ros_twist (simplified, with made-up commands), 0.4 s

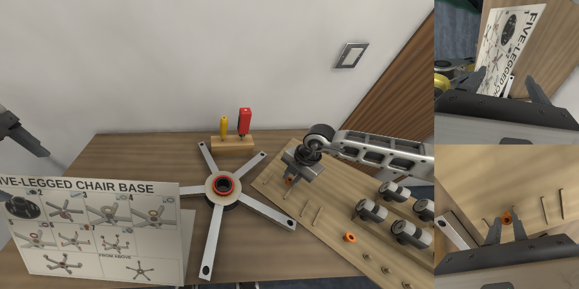R 400 -269 56, 0 0 -100, -83 -56 0, 24. L 269 359 304, 0 0 -100, 99 12 0, 84. Base. Head 0 46. Camera 121 0 529, 69 0 -72, 0 -100 0

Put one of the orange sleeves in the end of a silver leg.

right_twist: {linear: {x: 0.179, y: 0.092, z: 0.083}, angular: {x: 0.25, y: 0.11, z: -0.71}}
right_gripper: {position: 0.000}
left_twist: {linear: {x: 0.000, y: 0.000, z: 0.000}, angular: {x: 0.00, y: 0.00, z: 0.00}}
left_gripper: {position: 0.084}
cmd_vel: {linear: {x: 0.000, y: 0.000}, angular: {z: 0.000}}
head: {pan: 0.00, tilt: 0.00}
